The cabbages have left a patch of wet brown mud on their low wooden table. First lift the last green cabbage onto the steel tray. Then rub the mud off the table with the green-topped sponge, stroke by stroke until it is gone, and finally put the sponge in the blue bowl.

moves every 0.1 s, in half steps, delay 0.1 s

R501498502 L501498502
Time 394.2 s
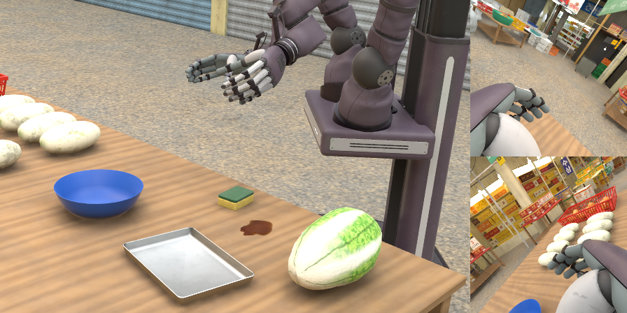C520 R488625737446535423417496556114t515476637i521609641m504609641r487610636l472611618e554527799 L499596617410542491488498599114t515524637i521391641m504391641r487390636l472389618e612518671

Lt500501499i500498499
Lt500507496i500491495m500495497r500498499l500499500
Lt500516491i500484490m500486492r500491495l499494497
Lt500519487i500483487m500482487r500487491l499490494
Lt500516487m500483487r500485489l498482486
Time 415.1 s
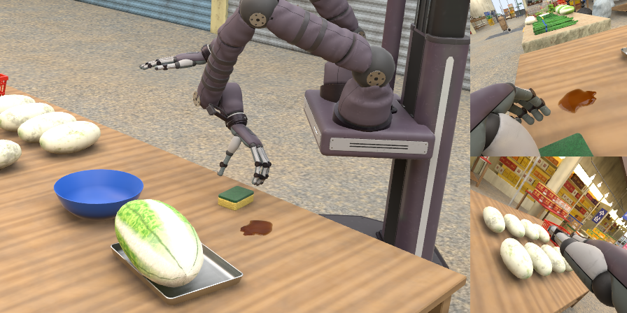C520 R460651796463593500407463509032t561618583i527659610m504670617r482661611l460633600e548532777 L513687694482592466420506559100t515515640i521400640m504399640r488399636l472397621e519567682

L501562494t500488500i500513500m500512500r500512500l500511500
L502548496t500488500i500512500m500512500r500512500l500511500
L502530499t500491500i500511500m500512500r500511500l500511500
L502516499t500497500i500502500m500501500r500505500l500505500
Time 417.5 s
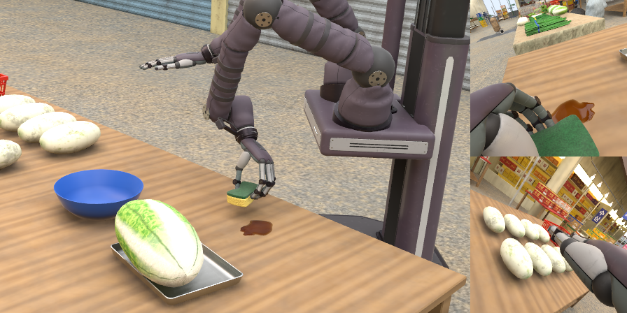C520 R460651796463593500407463509032t561618583i527659610m504670617r482661611l460633600e548532777 L520691677480593468423506564042t516488640i521432641m504431641r487436637l472435620e522564674

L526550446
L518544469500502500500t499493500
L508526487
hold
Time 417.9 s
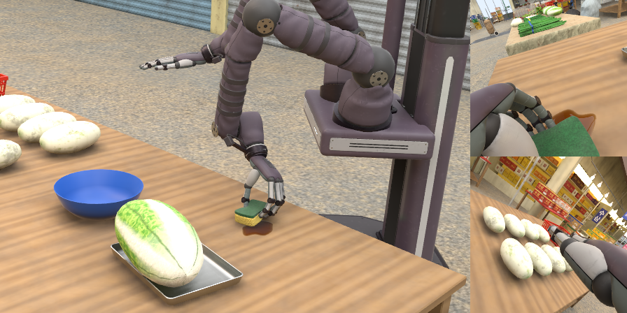C520 R460651796463593500407463509032t561618583i527659610m504670617r482661611l460633600e548532777 L525699665480592468425506566042t516488640i521432641m504431641r487436637l472435620e521569670

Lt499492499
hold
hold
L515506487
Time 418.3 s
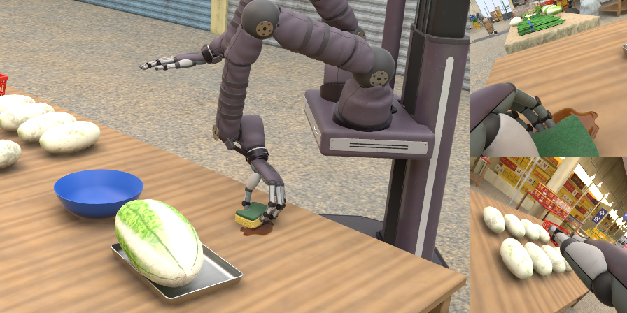C520 R460651796463593500407463509032t561618583i527659610m504670617r482661611l460633600e548532777 L526701665480593468425506566043t516489640i521432641m504431641r487436637l472435620e521570670

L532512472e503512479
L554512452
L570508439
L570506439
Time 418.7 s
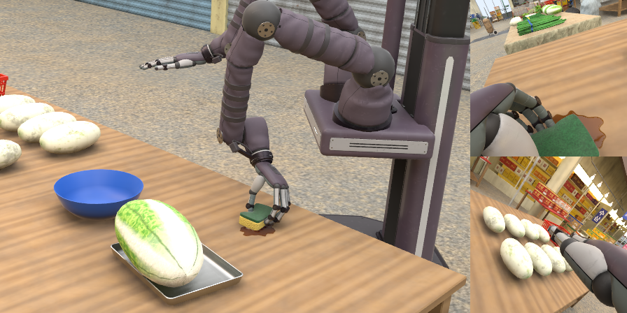C520 R460651796463593500407463509032t561618583i527659610m504670617r482661611l460633600e548532777 L530702661479593468425506566043t517491640i521432641m504432640r488441635l472435620e522570667

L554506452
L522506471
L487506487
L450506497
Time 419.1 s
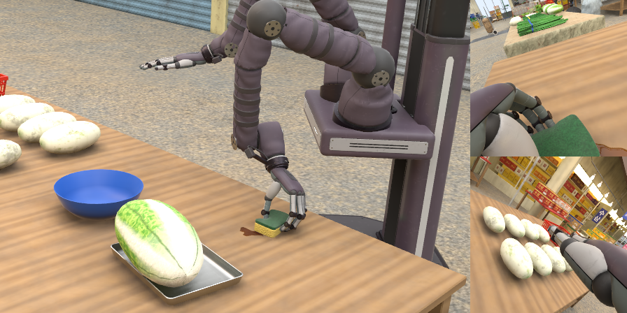C520 R460651796463593500407463509032t561618583i527659610m504670617r482661611l460633600e548532777 L539702652479593469425506566043t517491640i521432641m504433640r488441635l472435620e524569662

L422506502
L402508505r500499501
L400508509
L416508508r500500501
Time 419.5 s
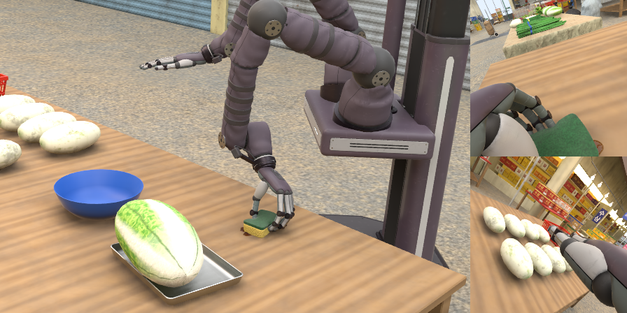C520 R460651796463593500407463509032t561618583i527659610m504670617r482661611l460633600e548532777 L528701652481593468425507566042t516488640i521431641m504431641r487435636l472435620e524569662

L438508505r501500500
L476508492
L510506476r500500501
L544506454r499499501
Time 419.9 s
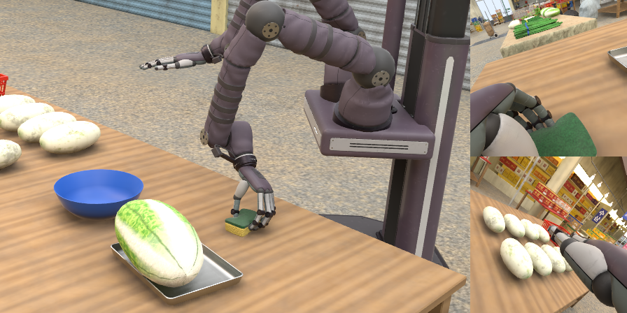C520 R460651796463593500407463509032t561618583i527659610m504670617r482661611l460633600e548532777 L518702653481593468425508566041t516487640i522431641m504431641r488433635l472435620e523570663

L564506438r499498501
L567506438
R502498499 L556506450
L536506471
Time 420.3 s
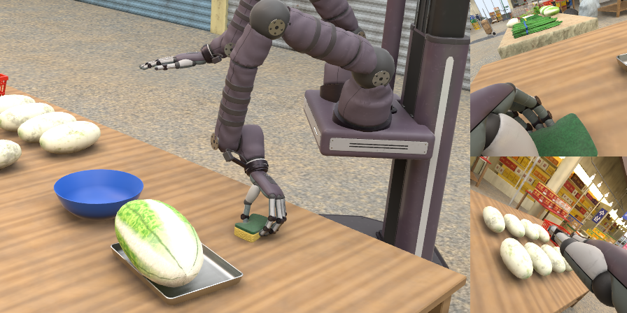C520 R460651796463593500407463509032t561618583i527659610m504670617r482661611l460633600e548532777 L527702643480593469425506566043t517490640i521432641m504432640r488436634l472435620e527568658

hold
hold
L505506497
hold
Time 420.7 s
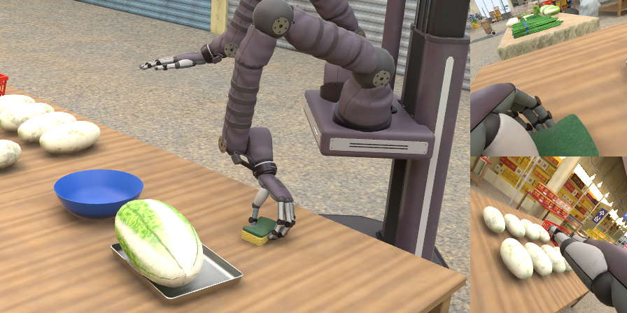C520 R460651796463593500407463509032t561618583i527659610m504670617r482661611l460633600e548532777 L530702641480593468425506566043t517490640i521432641m504432640r488436634l472435620e527567657

L502504499
L485492503498506501500
L465476509498514501500
L436454516498524501500
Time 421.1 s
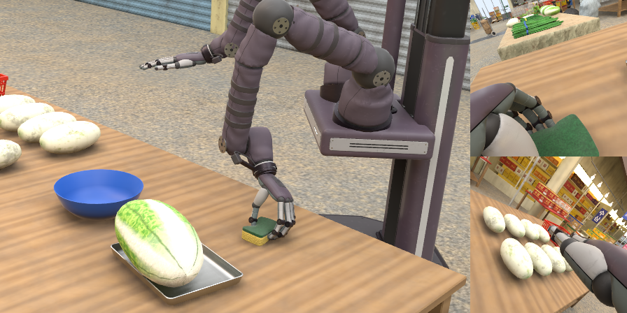C520 R460651796463593500407463509032t561618583i527659610m504670617r482661611l460633600e548532777 L529701641480593468426506567043t517490640i521432641m504432641r487434635l472435620e527567657

L416438525500530500500
L405430530500534500500
L402432530500536500500
L400438531500540500500
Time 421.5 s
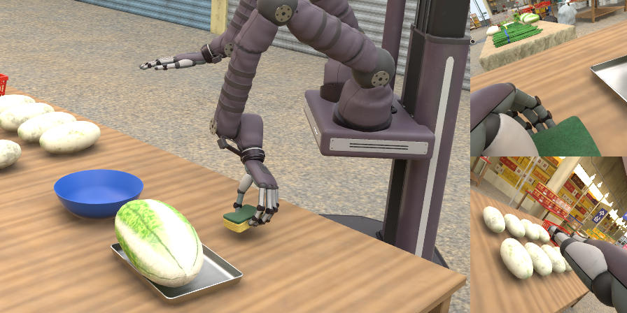C520 R460651796463593500407463509032t561618583i527659610m504670617r482661611l460633600e548532777 L515692645474593472438506578043t516489640i521432641m504431641r487432636l472435620e530559661

L400448531498542501500
L404460529498544501500e506482513
L408472528498544501500
L410480524501544502500
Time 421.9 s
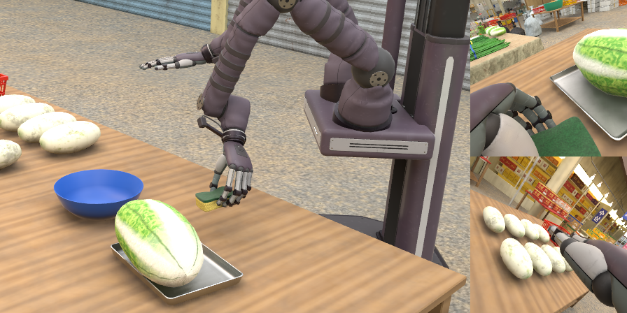C520 R460651796463593500407463509032t561618583i527659610m504670617r482661611l460633600e548532777 L497682651468593480460507592043t516489640i521432641m504431641r487432636l472435620e533552665

L413486525501544502500
L413486525501544502500
L416488525498544501500
L415488524498544501500
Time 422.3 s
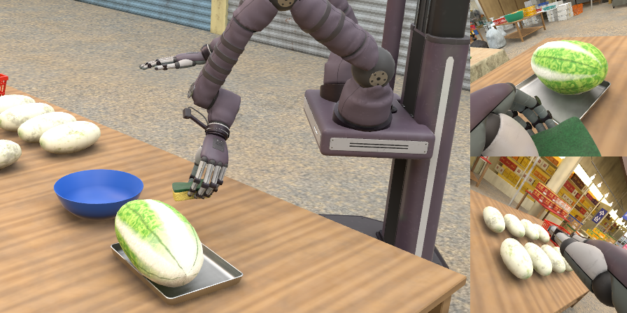C520 R460651796463593500407463509032t561618583i527659610m504670617r482661611l460633600e548532777 L480680656464593490487506599043t516489640i521432641m504431641r487432636l472435620e533551667

L415488524501544502500
L415486524501544502500
L416486522501542502500
L415488524498542501500
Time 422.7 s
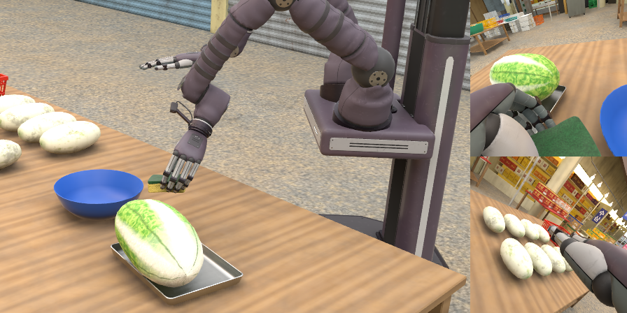C520 R460651796463593500407463509032t561618583i527659610m504670617r482661611l460633600e548532777 L464678661462593500515506599043t516489640i521432641m504431641r487432636l472435620e532552668

L415488524500544500500
L415486524501544502500
L415486524501544502500
L413488525501544502500
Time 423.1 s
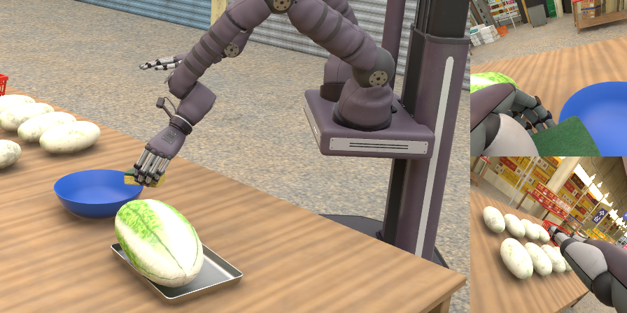C520 R460651796463593500407463509032t561618583i527659610m504670617r482661611l460633600e548532777 L448676666464593510542506591043t516489640i521432641m504431641r487432636l472435620e530554667

L413492525501544502500
L412508523501540502500
L416530522501536502500
L428556519501526502500
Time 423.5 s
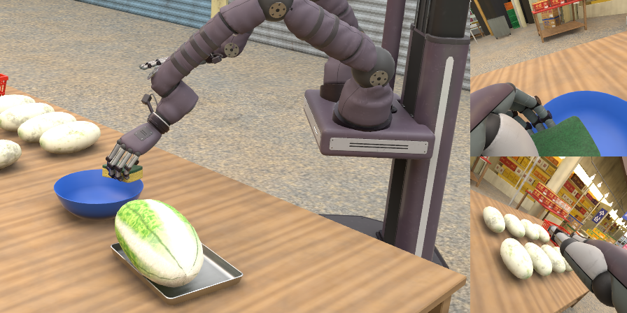C520 R460651796463593500407463509032t561618583i527659610m504670617r482661611l460633600e548532777 L432675671468593520565506576043t516489640i521432641m504431641r487432636l472435620e527559667

L443576516501518502500
L461588514
L472590509
L481580508
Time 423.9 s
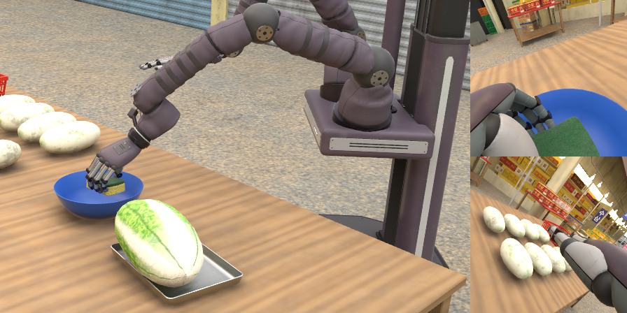C520 R460651796463593500407463509032t561618583i527659610m504670617r482661611l460633600e548532777 L421688674471593524575506566043t516489640i521432641m504431641r487432636l472435620e520574667

L484562506
L491536504
hold
hold
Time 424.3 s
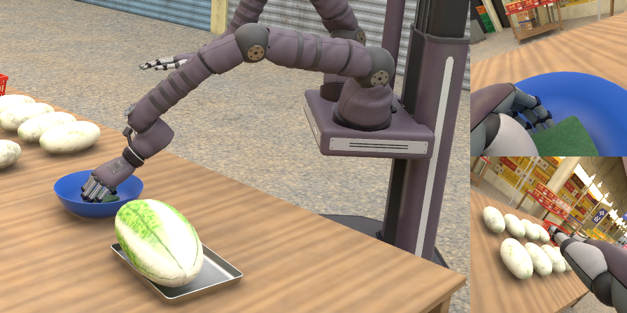C520 R460651796463593500407463509032t561618583i527659610m504670617r482661611l460633600e548532777 L418700675471592525574506567043t516489640i521432641m504431641r487432636l472435620e516586670

hold
L503504501t499493500m500501500r501500500
Lt499500501i500495501m500494501r500493501l500493502
Lt499514501i500481501m500481501r500480501l500479503
